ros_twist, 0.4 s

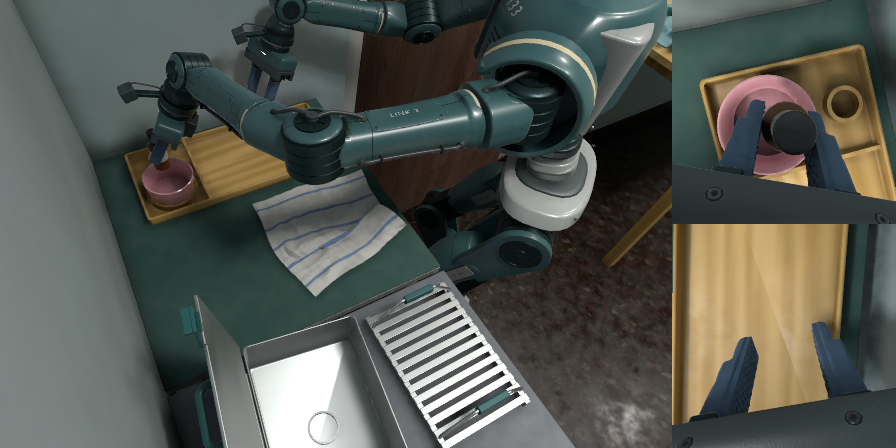R 566 151 917, 15 39 -91, 94 -35 0, 44. L 649 388 922, 39 23 -89, 48 -88 -1, 30. Base. Camera 71 859 1617, 22 -55 -80, -89 -44 6

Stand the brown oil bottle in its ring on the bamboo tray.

right_twist: {linear: {x: 0.000, y: 0.000, z: 0.000}, angular: {x: 0.00, y: 0.00, z: 0.00}}
right_gripper: {position: 0.044}
left_twist: {linear: {x: 0.139, y: -0.108, z: -0.046}, angular: {x: -0.01, y: 0.00, z: -0.51}}
left_gripper: {position: 0.001}
cmd_vel: {linear: {x: 0.000, y: 0.000}, angular: {z: 0.000}}
